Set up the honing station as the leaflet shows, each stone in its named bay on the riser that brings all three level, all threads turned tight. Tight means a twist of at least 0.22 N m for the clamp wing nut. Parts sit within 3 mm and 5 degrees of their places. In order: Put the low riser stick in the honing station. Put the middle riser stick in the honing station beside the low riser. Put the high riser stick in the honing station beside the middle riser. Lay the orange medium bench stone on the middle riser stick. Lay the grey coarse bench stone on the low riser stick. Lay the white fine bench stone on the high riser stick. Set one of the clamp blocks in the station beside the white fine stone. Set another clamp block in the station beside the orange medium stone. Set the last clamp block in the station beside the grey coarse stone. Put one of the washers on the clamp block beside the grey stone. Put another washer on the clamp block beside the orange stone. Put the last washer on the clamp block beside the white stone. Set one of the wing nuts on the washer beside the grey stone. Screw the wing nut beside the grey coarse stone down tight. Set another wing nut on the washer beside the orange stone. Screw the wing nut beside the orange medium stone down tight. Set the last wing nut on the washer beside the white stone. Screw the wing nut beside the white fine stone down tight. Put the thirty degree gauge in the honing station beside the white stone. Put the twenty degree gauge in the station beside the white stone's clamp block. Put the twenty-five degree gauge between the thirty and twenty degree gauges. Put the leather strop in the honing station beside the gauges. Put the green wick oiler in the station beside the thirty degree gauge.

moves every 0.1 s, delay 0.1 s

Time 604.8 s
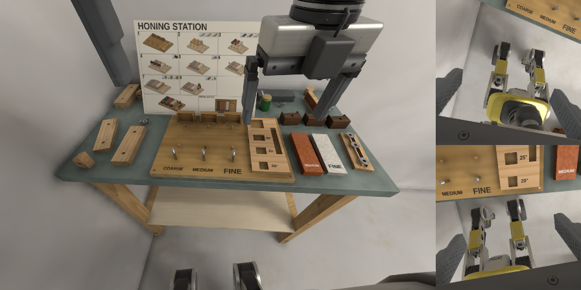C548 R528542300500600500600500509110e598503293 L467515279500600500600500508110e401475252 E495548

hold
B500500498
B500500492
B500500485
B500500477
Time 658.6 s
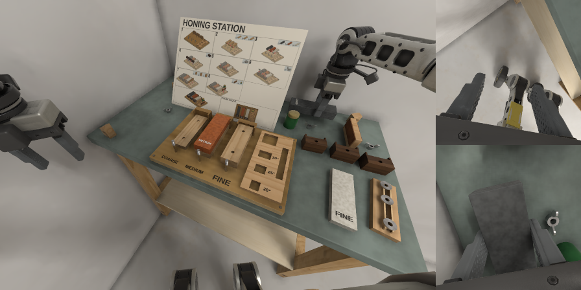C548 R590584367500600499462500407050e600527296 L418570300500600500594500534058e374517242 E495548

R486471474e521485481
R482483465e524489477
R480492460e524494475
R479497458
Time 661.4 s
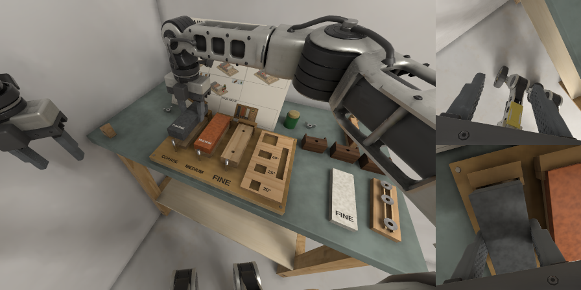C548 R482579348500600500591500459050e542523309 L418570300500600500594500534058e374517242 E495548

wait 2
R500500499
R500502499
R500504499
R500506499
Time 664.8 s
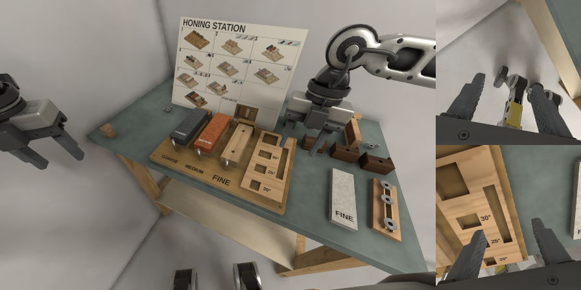C548 R553575311492598484590501456058e615524282 L418570300500600500594500534058e374517242 E495548

R553502471495500501500
R550505472496500501500
R540514477497501501500
R527521485
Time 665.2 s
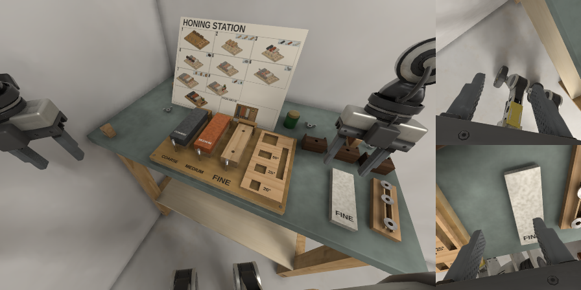C548 R575577298489597479590501456061e628527258 L418570300500600500594500534058e374517242 E495548

R514521493498500500500
R504517498
R501510500
hold
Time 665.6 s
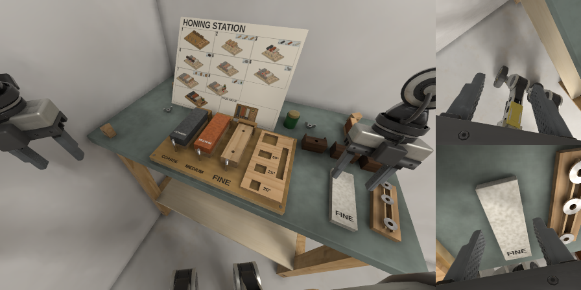C548 R580586295488596477589500455061e630529250 L418570300500600500594500534058e374517242 E495548

hold
hold
R492507487
R486514476501499499500
R490516482
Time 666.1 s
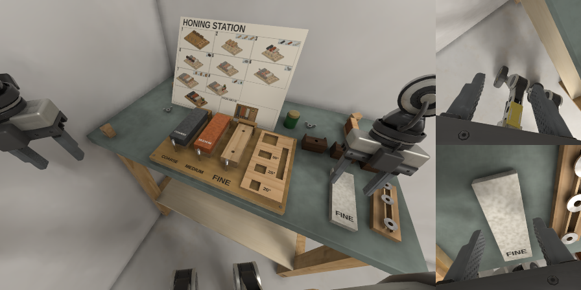C548 R578588292489597477590500456061e630529249 L418570300500600500594500534058e374517242 E495548

R497516494
R500510500
hold
R500500500
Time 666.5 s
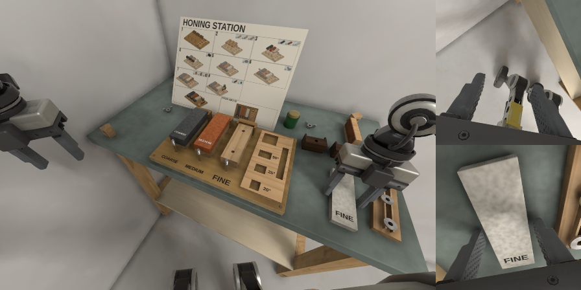C548 R576593289489597477590500456061e630530248 L418570300500600500594500534058e374517242 E495548

R500500500500500500460
R500500500500500500460
R500500500500500500460
R500500500500500500490
R500500500500500500490
R500500500500500500490
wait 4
R500488500
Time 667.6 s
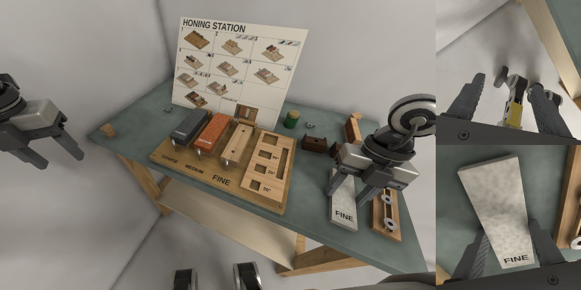C548 R576593289489597477590500456050e630530248 L418570300500600500594500534058e374517242 E495548

R500475500
R498464501
R494460504
R480467513
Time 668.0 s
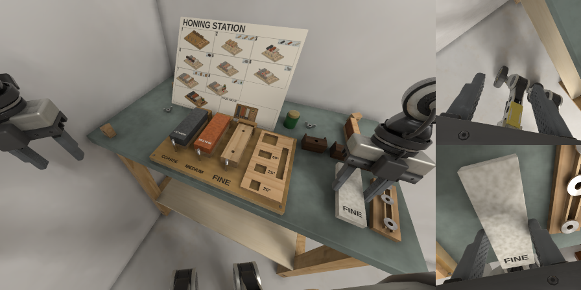C548 R576584289489597478590500456050e630529247 L418570300500600500594500534058e374517242 E495548

R465479522e488491547 Le500501500
R456490528499499500500e481487556
R453496530e476491556
R451500530500499501500e471494553
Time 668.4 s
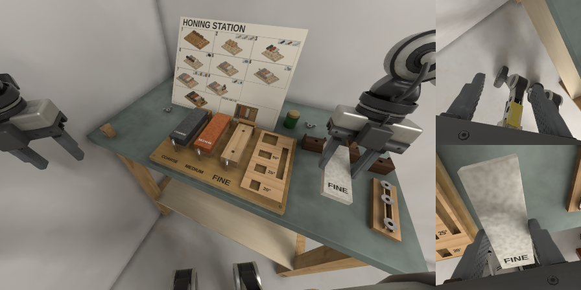C548 R563574297490597477590499457050e625525265 L418570300500600500594500534058e374517242 E495548

R450501530e465493550
R450500531
R450499531
R451500530501499501500
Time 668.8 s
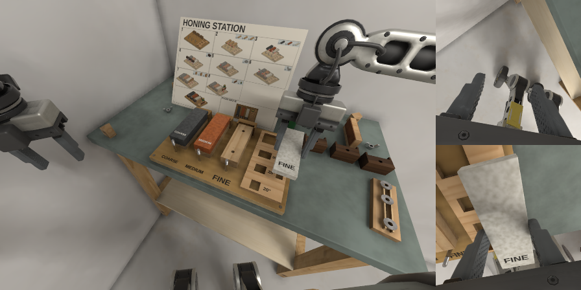C548 R541574311490597476591499458050e609522288 L418570300500600500594500534058e374517242 E495548

R453502529
R460506525
R469510520
R482512513
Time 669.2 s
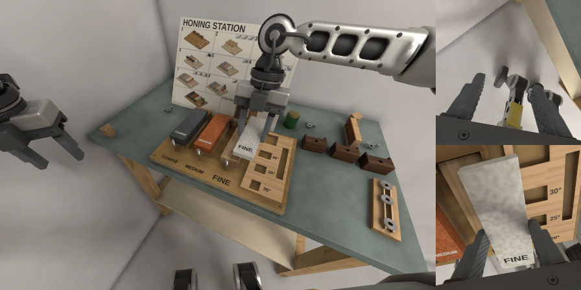C548 R521575323490597476591499459050e591523302 L418570300500600500594500534058e374517242 E495548

R492512506
R498507502
R500502500500499500500
hold
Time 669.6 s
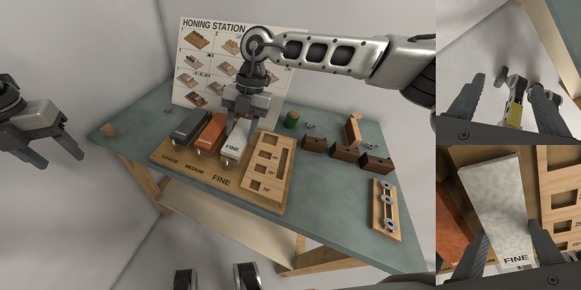C548 R516579326489597477591500458050e585525305 L418570300500600500594500534058e374517242 E495548

R500499500
hold
R499500499
R499502498
R499505498500500501500
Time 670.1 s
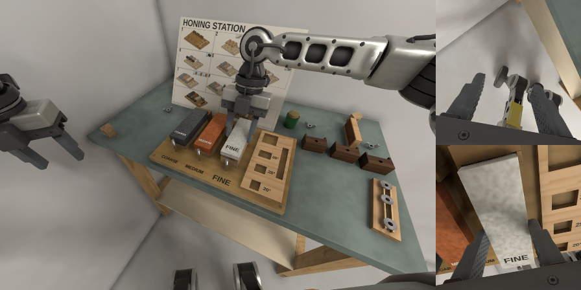C548 R515580326490597477591500459050e585525305 L418570300500600500594500534058e374517242 E495548

R500506500
R501504503
R502502505
R502501503
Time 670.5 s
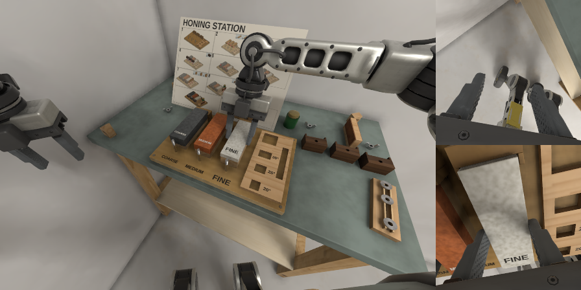C548 R515582326489597477591501459050e585526305 L418570300500600501594500534058e374517242 E495548

hold
hold
R502501502499500500510
R502501502499500500508
R501502502500500500500
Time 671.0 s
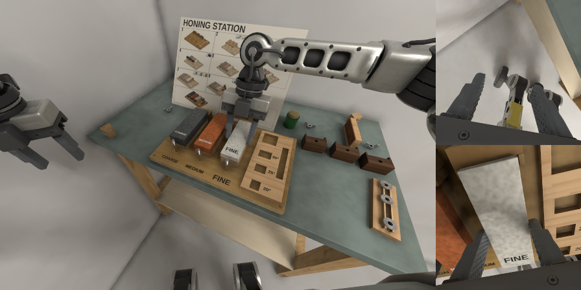C548 R516582327489596476591500459059e585526305 L418570300500600501594500534058e374517242 E495548

R500501500
R500497500
R500491500
R510486501501499500500
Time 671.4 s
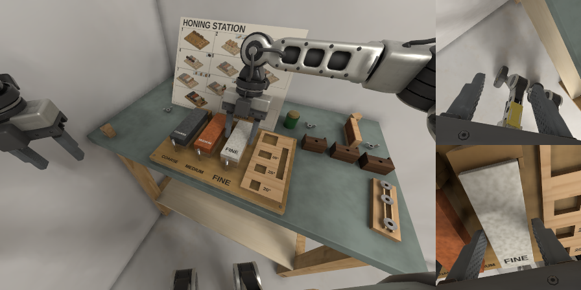C548 R516581327489596476591500459058e585526305 L418570300500600500594500534058e374517242 E495548

R528485502503498499503e522489489
R546489502505497497504e533489482
R556495503507497497500e538495477
R560499504507496497503e539499473
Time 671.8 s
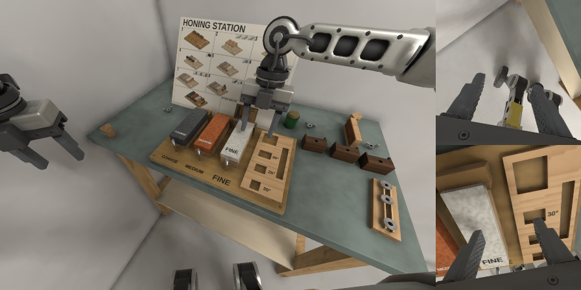C548 R530576328492598482592500462062e593522301 L418570300500600500594500534058e374517242 E495548

R561500504507496497500e537499470
R561501504507496497500
R560501504507496497500
R554505503507497497503
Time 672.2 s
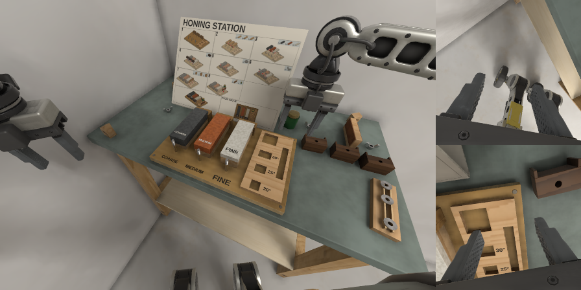C548 R558576330497600493595501468065e611523287 L418570300500600500594500534058e374517242 E495548

R544511503506498497500
R530515502503498498500
R515515501501499499500
R504512501
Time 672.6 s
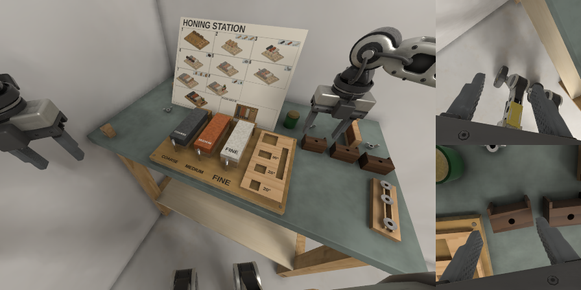C548 R574581331500600499596500471068e620525275 L418570300500600500594500534058e374517242 E495548

hold
hold
hold
R500504499501501500503
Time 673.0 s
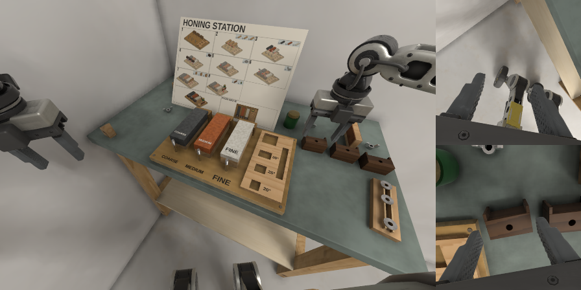C548 R575583331500600500596500471068e620526275 L418570300500600500594500534058e374517242 E495548

R500509498
R500515499
R500518500
R500516500
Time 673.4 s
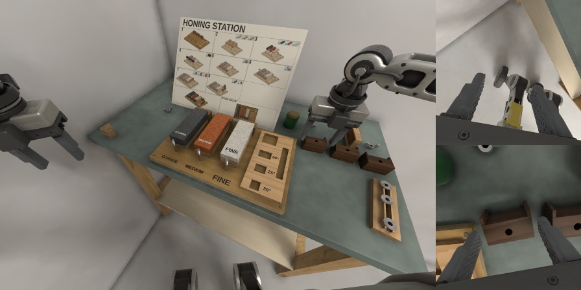C548 R575588331500600501595500470071e620527274 L418570300500600501594500534058e374517242 E495548

R500510500
R500505500
hold
hold
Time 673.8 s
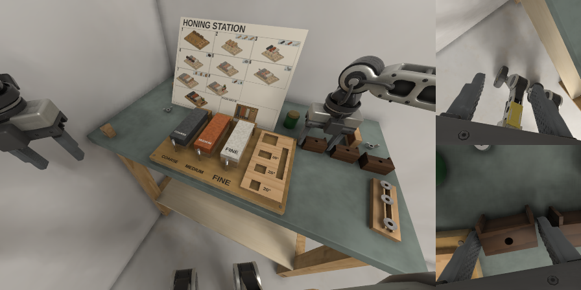C548 R575592331500600501595500470071e620529275 L418570300500600500594500534058e374517242 E495548

R500500500500500500460
R500500500500500500460
R500500500500500500460
R500500500500500500490
R500500500500500500490
R500500500500500500490
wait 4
R500483500
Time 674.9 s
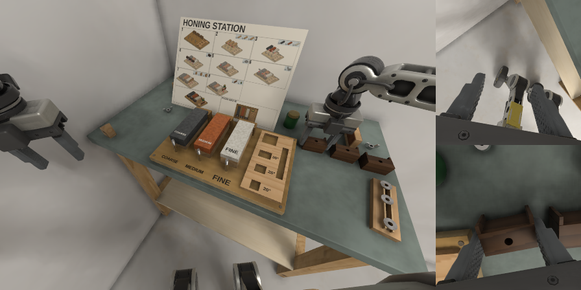C548 R575592331500600501595500470059e620529275 L418570300500600500594500534058e374517242 E495548

R499465499
R493457497500501500500e498485502
R484460494
R467473489500501500500
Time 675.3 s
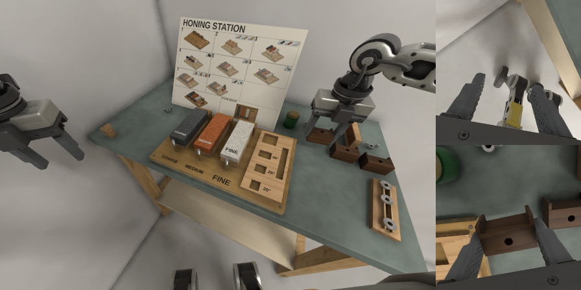C548 R574580330500600501595500469059e620526274 L418570300500600501594500534058e374517242 E495548

R451487483499502500500
R443495481499503500500
R440499480500503500500e475491529
R440500479500503500500e469490531
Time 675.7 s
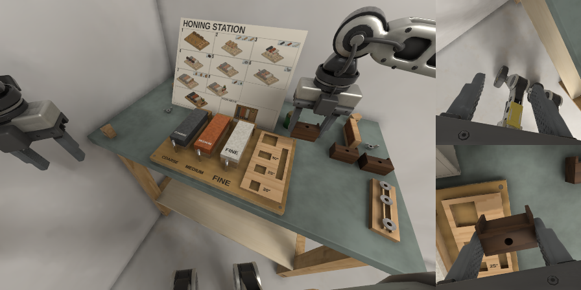C548 R554572323500600500594500466059e614522283 L418571300500600500594500534058e374517242 E495548

R440499479500503501500e463493532
R440500480500503501500e459493531
R442501480e455494529
R449501482499502501500e457494523
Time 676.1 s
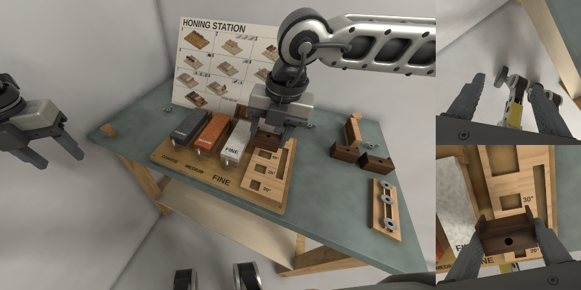C548 R528572314501600501593500462059e598518297 L418570300500600500594500534058e374517242 E495548

R457502485499502501500
R471504490500502500500
R483505494
R492504497
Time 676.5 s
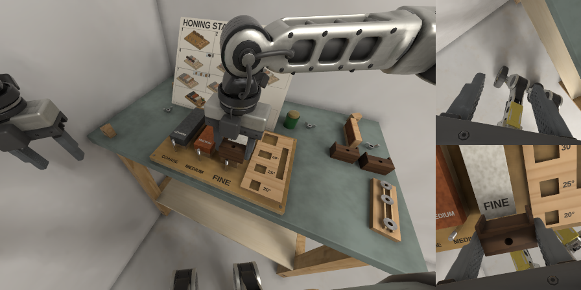C548 R509573308501600500592499460059e581516305 L418570300500600500594500534058e374517242 E495548

R498502500500500501500
hold
hold
R500501500
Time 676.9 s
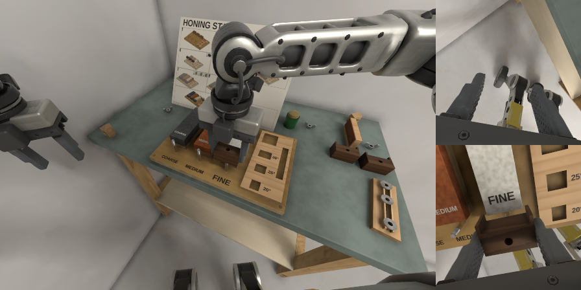C548 R507574307500600500591500459059e579517306 L418570300500600500594500534058e374517242 E495548

R499503501
R499505501
R500506500
R500507500
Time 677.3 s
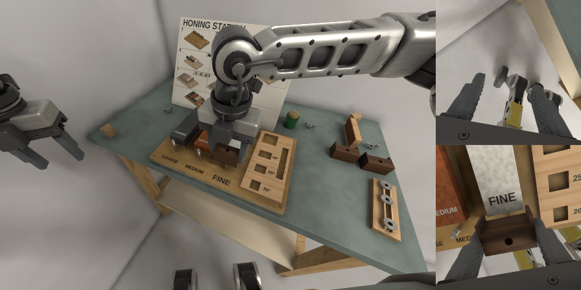C548 R507575307500600500591500460059e579517306 L418570300500600500594500534058e374517242 E495548

R500507500
R500504500
hold
hold
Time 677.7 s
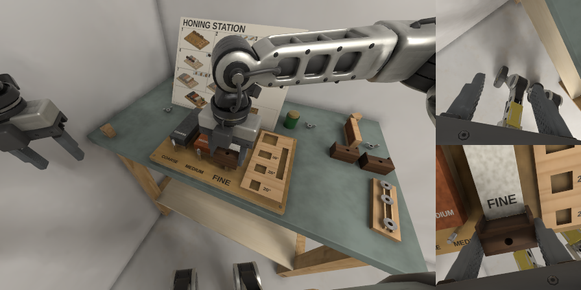C548 R507578307500600500591500459059e579519307 L418570300500600500594500534058e374517242 E495548

R501511500
R501522500
R500523500
R499518500
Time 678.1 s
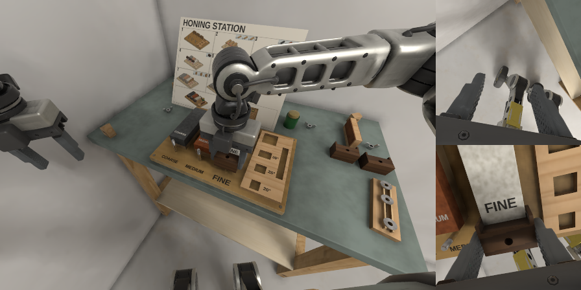C548 R507583307500600500591500459059e579521307 L418570300500600500594500534058e374517242 E495548

R500510500
R500503500
hold
R500500500500501501500
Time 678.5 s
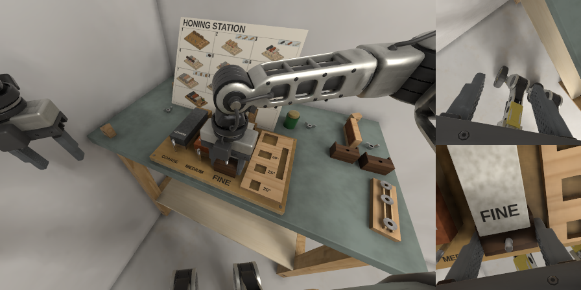C548 R507587307500600500591500460059e578524307 L418570300500600501594500534058e374517242 E495548

hold
R500500500500500500500
R500501500500500500510
R500501500500500500509
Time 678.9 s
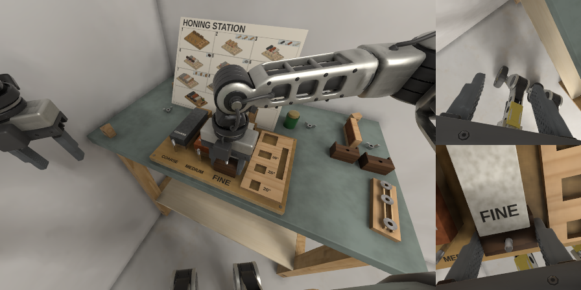C548 R507587307500600500591500459060e579524307 L418570300500600500594500534058e374517242 E495548

hold
hold
R500496500
R500480500
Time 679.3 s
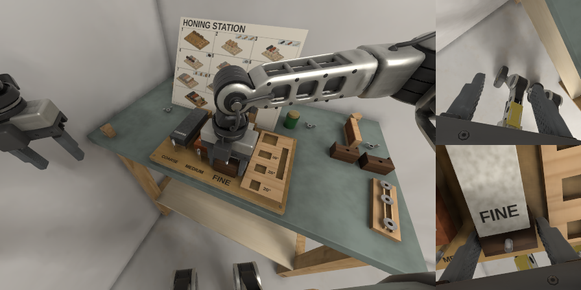C548 R507588307499600500591501459068e579524307 L418570300500600500594500534058e374517242 E495548

R504466500
R522469501500499500500
R543481502
R556492503500499500500e554497472
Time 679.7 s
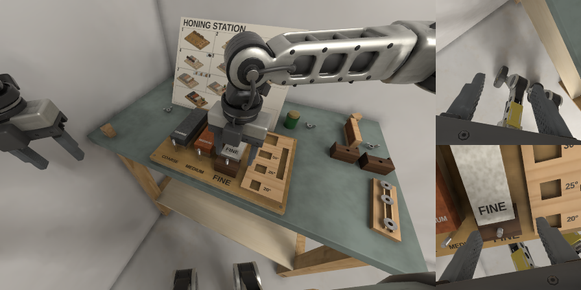C548 R514576308499600500592501460068e584519305 L418570300500600501594500534058e374517242 E495548

R561497503
R562499503500499499500
R563501503499498499500
R564501503
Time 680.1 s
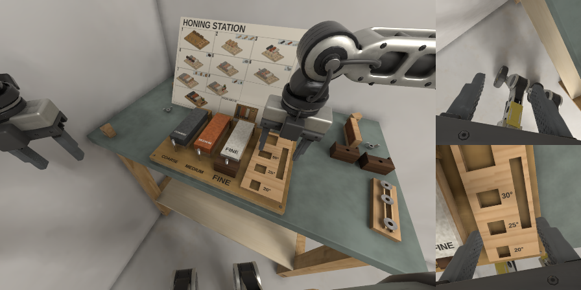C548 R540574309499600500592501461068e607520290 L418570300500600500594500534058e374517242 E495548

R564500503500499499500
R564500503500499499500
R563500503500499499497
R563500503500498499500
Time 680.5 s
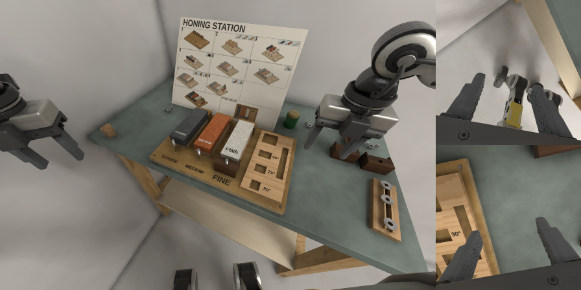C548 R569574310499600500593501463068e624525268 L418570300500600501594500534058e374517242 E495548

R563500504
R563501503
R560503503500499499500
R550511503500498499500
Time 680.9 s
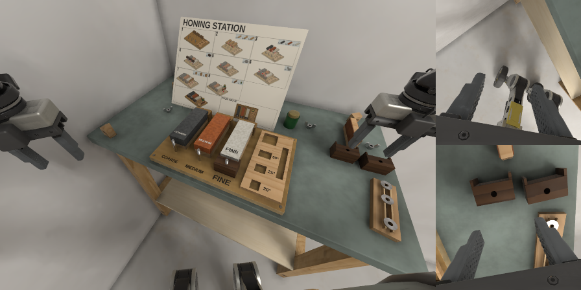C548 R596574311500600500593500465065e630528250 L418570300500600501594500534058e374517242 E495548

R538518502
R521519502
R507516501
R500509501
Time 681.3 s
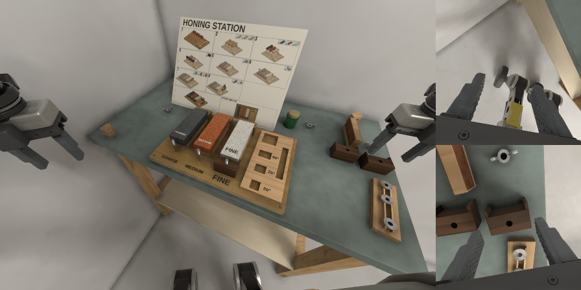C548 R610582312500600500594500466065e630529243 L418570300500600501594500534058e374517242 E495548

R499503500
hold
hold
R500504499
R500510499
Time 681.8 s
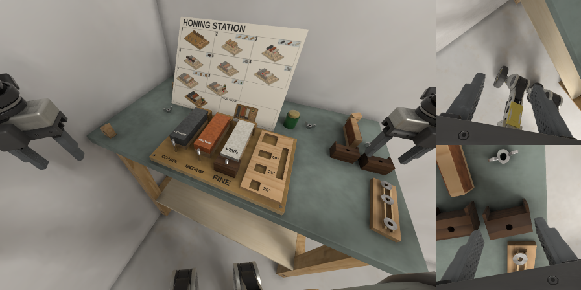C548 R610583312500600500594500466065e631529243 L418570300500600500594500534058e374517242 E495548

R500518499
R500523500
R500516500
R500506500
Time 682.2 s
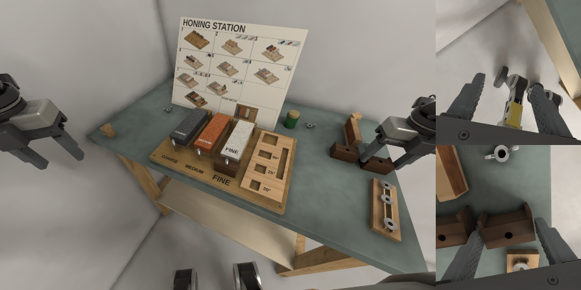C548 R610590312500600500594500466065e631529243 L418570300500600500594500534058e374517242 E495548

hold
hold
R500500500500500501460
R500500500500500501460
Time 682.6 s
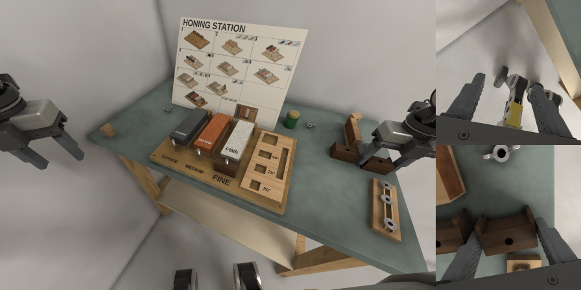C548 R610592312500600500594500466065e631529243 L418570300500600500594500534058e374517242 E495548

R500500500500501500460
R500500500500500500490
R500500500500500500490
R500500500500500500490
hold
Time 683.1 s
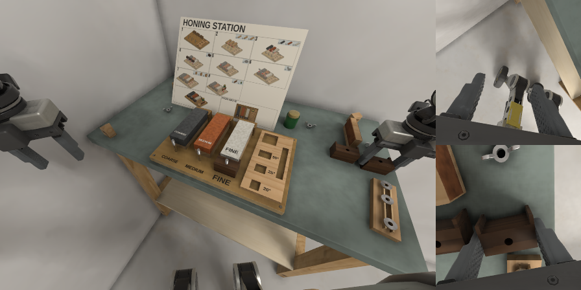C548 R610592312500600500594500466059e631529243 L418570300500600500594500534058e374517242 E495548

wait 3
R500493500
R500485500
R500475500
R498467500
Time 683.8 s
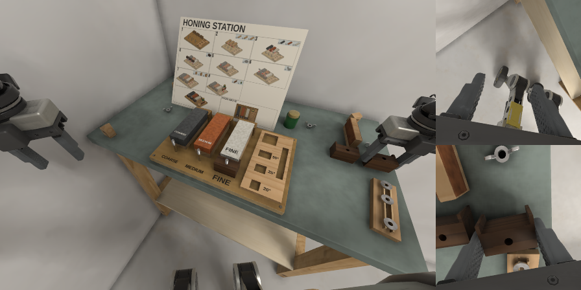C548 R610587312500600500594500466059e631529243 L418570300500600500594500534058e374517242 E495548

R488465500
R476468501500501500500
R460479502
R449491502500501500500
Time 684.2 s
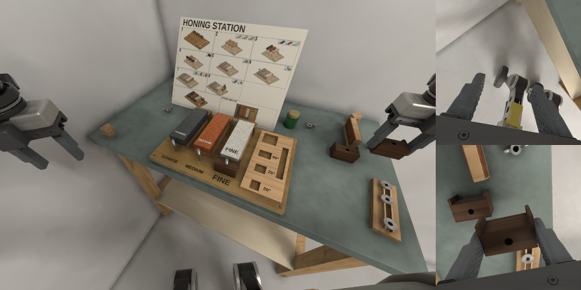C548 R603573312500600500594500465059e630528245 L418570300500600500594500534058e374517242 E495548

R443498502
R441499502500501500500
R441500502e486494540
R441500501500501501500
